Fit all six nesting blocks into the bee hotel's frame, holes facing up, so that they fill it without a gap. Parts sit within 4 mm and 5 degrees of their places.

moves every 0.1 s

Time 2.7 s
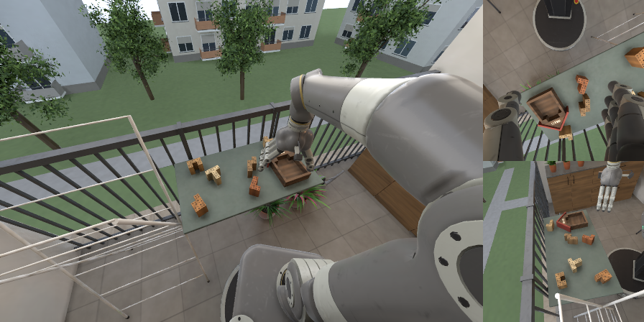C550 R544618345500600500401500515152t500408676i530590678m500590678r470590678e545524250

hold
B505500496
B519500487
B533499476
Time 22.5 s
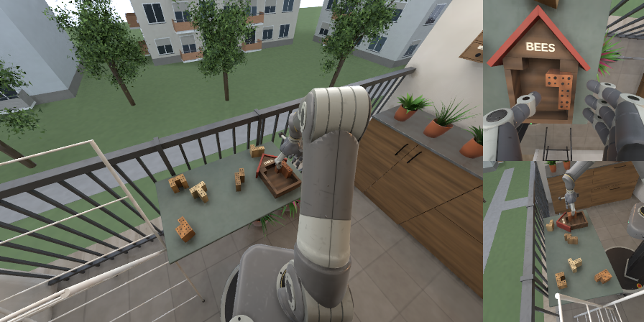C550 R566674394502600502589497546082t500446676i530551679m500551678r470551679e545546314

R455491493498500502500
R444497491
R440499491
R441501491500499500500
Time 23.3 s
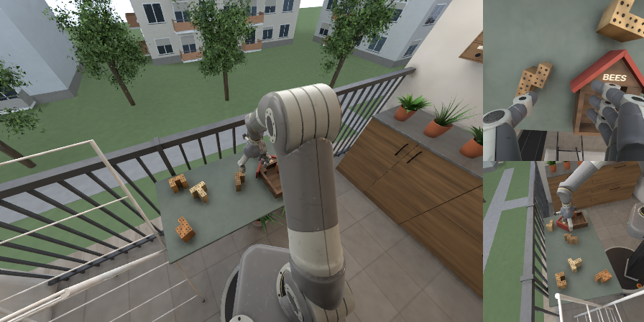C550 R518670386501600501588499547097t500439676i530559678m500559678r470559678e526543307

R441500491500499501500
R441500491
R441500491500499500500
R441501490
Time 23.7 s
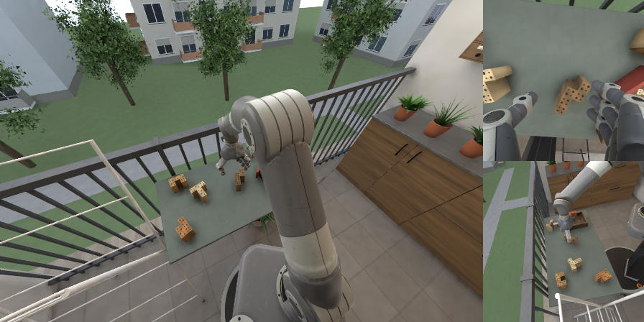C550 R488671381500600500588499548097t500439676i530559678m500559678r470559678e515545305

R440501490500499500500
R441500491500498501500
R441500491
R441500491
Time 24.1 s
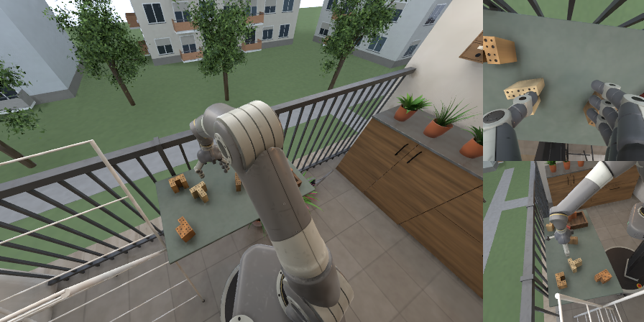C550 R461671377500600500587500550097t500439676i530559678m500559678r470559678e504550304

R441500490500499500500
R441501490
R442502491
R445504492
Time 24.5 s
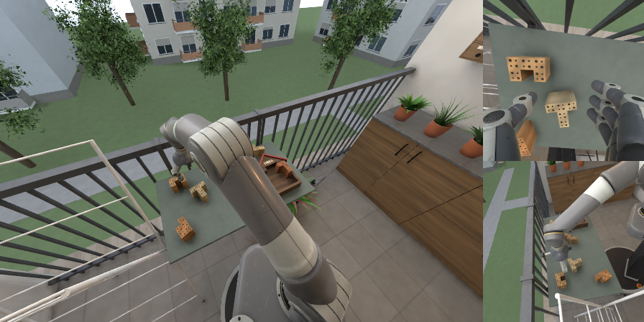C550 R435671373501600500586499550097t500439676i530559678m500559678r470559678e491559304

R453508493500499501500
R463511494
R476510496
R486508498501500501500
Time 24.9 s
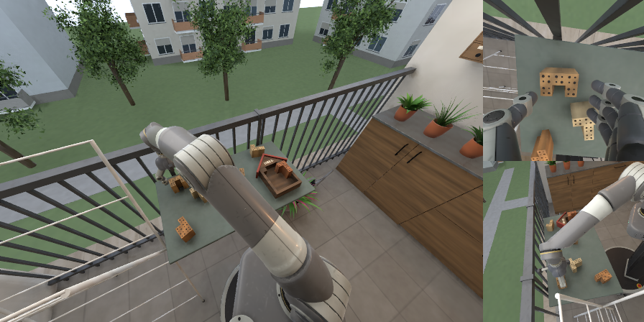C550 R418675370501600499586499551097t500439676i530559678m500559678r470559678e482570305

R493504499
hold
hold
hold
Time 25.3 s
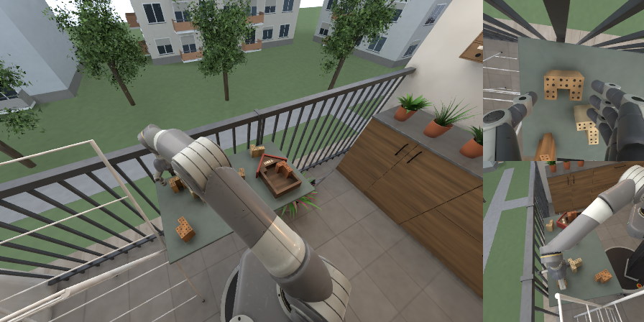C550 R416676370500600500586500551097t500439676i530559678m500559678r470559678e481571305

hold
R501504500
R501510500
R500515500
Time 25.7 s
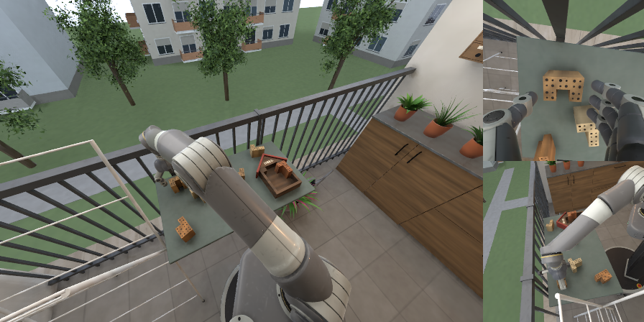C550 R416678370500600500586500551097t500439676i530559678m500559678r470559678e480572305

R499516500
R500513500
R501508500
R500504500
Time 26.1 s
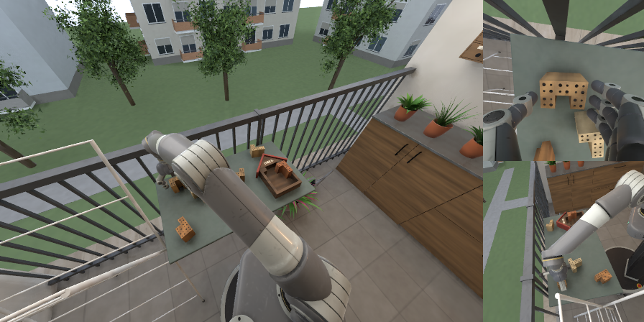C550 R416684370500600500586500551097t500439676i530559678m500559678r470559678e479574306

hold
hold
hold
Rt500512500i500490500m500489500r500499500
Rt500521500i500487500m500487500
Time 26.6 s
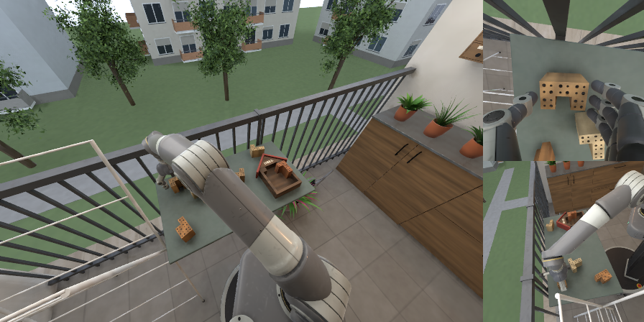C550 R416685370500600500586500551094t500440676i530558678m500558678r470559678e479574306

Ri500487500m500487500
Rt500518499i500488500m500489500
Rt500521497i500487499m500487499
R501500500t500521497
Rt500522497
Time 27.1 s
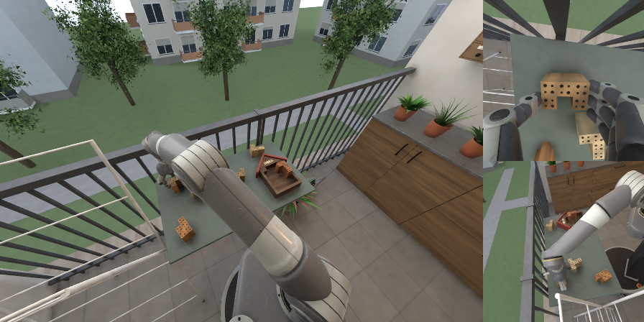C550 R416685370500600500586500551077t500451677i530551679m500552678r470558678e479574306

hold
hold
R500492500
R500482500500499500500
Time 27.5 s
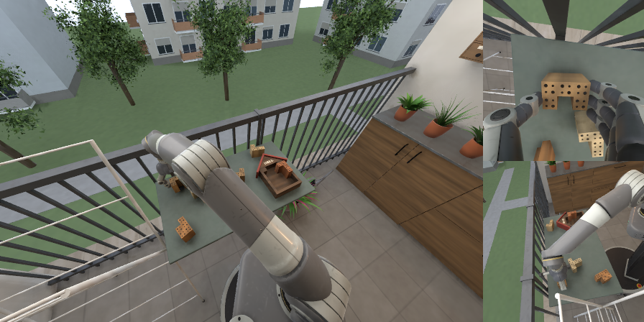C550 R416682369500600500586500551077t500452677i530552679m500553678r470558678e480574306

R501467500500498500500
R504456500500497500500
R515451503500493500500
R529455505500488500500
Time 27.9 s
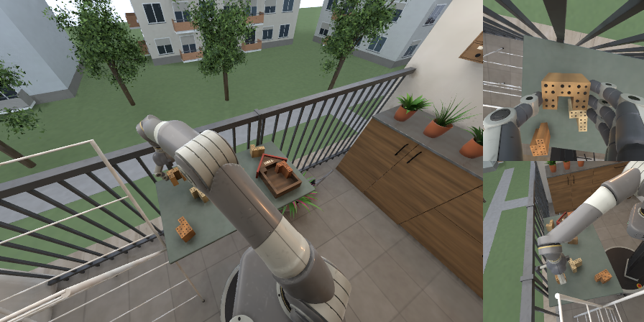C550 R421664370500600501581500559077t500452677i530552679m500553678r470558678e485565303

R543470508500485500500
R552485510499483500500
R555494510499481499500
R557498510499481499500
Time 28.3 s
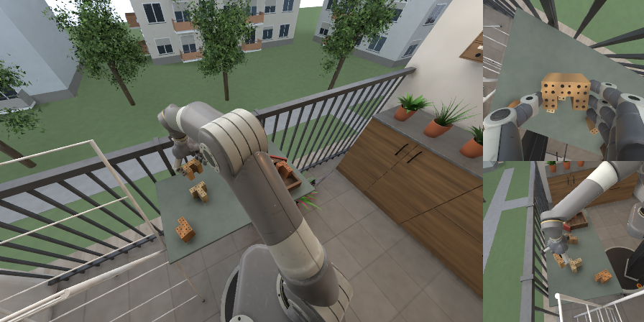C550 R443658375500600500562500579077t500452677i530552679m500553678r470558678e499552302

R557499510500482500500
R557499511500482500500
R557499511500482499500
R556499510500482499500
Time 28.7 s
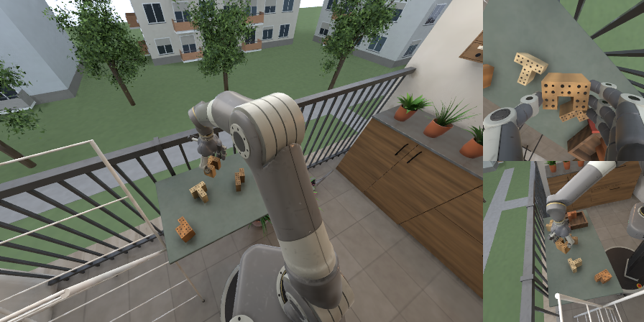C550 R466658379500600501540500591077t500452677i530552679m500553678r470558678e512545303

R556499510499482499500
R557499510499482500500
R556499510500482500500
R556500510500482499500
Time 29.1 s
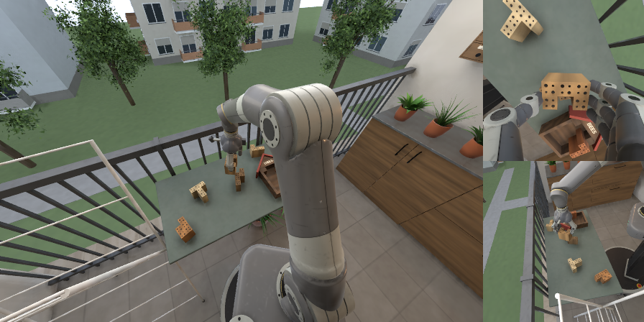C550 R494658384500600500509500600077t500452677i530552679m500553678r470558678e525541303

R556499511500482499500
R556500511500482500500
R557500510500482500500
R557499510500482499500
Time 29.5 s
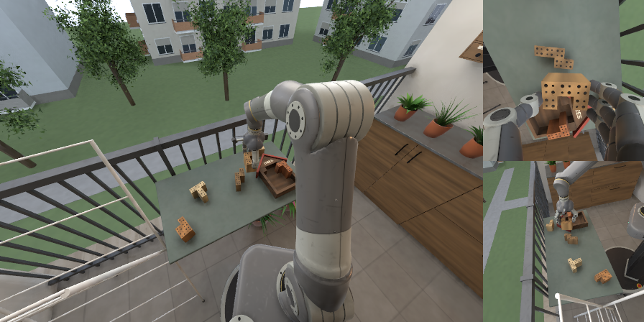C550 R519658389500600500481500598077t500452677i530552679m500553678r470558678e536540305

R556499510500482499500
R555499510500483500500
R555499510500486500500
R552500510500490499500
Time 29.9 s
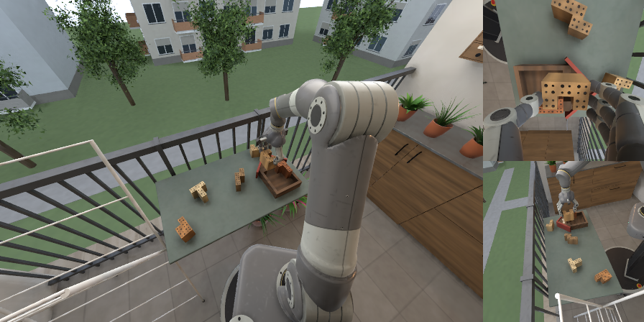C550 R544658394500600500458500591077t500452677i530552679m500553678r470558678e546540307

R543503508500494499500
R532505506
R520507503
R510509501500500500500
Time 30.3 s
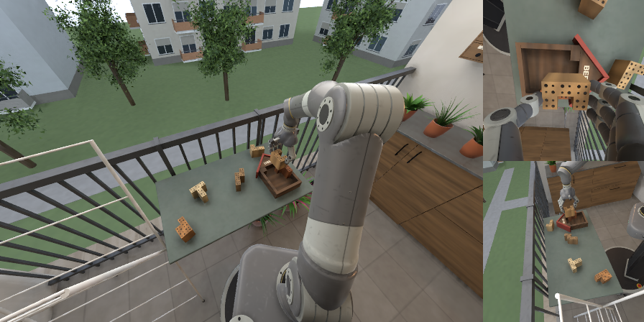C550 R556660396500600500454500589077t500452677i530552679m500553678r470558678e551542309

R503506501
hold
R500499500
hold
hold
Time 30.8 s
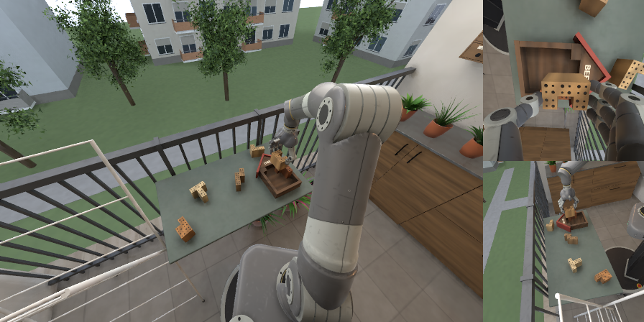C550 R557662396500600500454500589077t500452677i530552679m500553678r470558678e552543311

R500501500
R500502499500501500500
R500504499
R500505500500501501500
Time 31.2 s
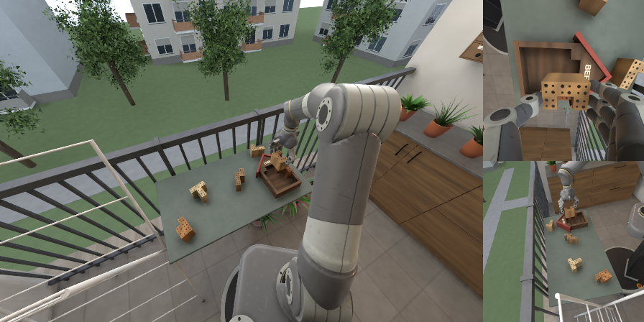C550 R557663396500600500455500589077t500452677i530552679m500553678r470558678e552543311

R500505500
R500504500
R499504499
R499504499
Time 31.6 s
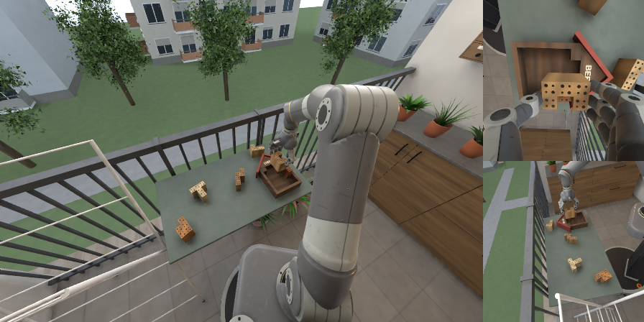C550 R557665396500600500456500590077t500452677i530552679m500553678r470558678e552544312

R500502500
hold
hold
hold
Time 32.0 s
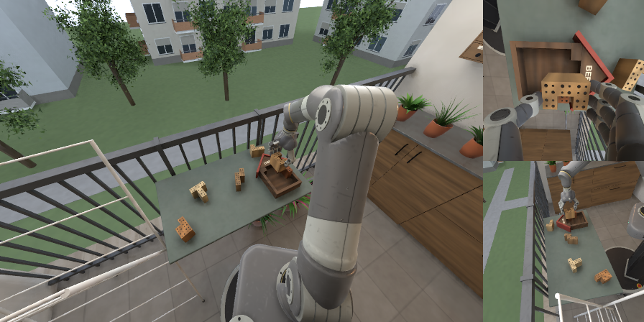C550 R557666396500600500456500590077t500452677i530552679m500553678r470558678e552544312

R500505500
R500510500
R500511500
R500510500
